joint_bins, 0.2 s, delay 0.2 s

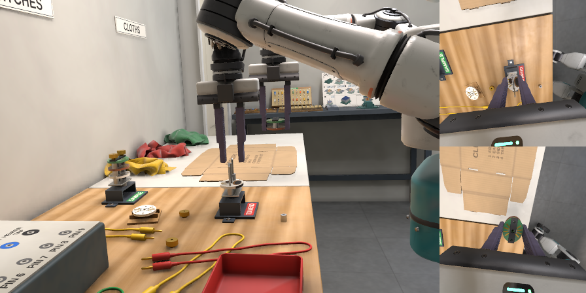R joints 121 36 -112 77 -65 93 -77, 528 -243 152, 0 0 -100, -91 -40 0, 49. L joints 114 6 -106 68 -62 88 -8, 508 11 118, -1 0 -100, -91 -40 1, 28. Torso joints 253. Base. Camera 16 770 294, 56 -81 -17, -83 -56 -6

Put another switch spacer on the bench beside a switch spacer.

128 128 128 128 128 128 128 91 124 129 126 131 125 123 130 57 128 128 128 128
